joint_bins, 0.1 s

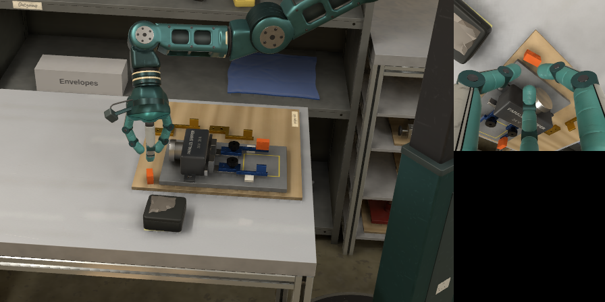R joints -60 53 41 40 -94 91, 291 517 997, 0 0 -100, 88 -47 0, 25, tips 0 -21 153, 18 10 153, -18 10 153. Torso joints 789. Base. Camera -881 1231 1925, 65 -51 -56, -60 -80 3

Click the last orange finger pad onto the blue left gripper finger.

128 128 128 128 128 128 43 128 128 128 128 128 128 128 128 128 121 128 128 128
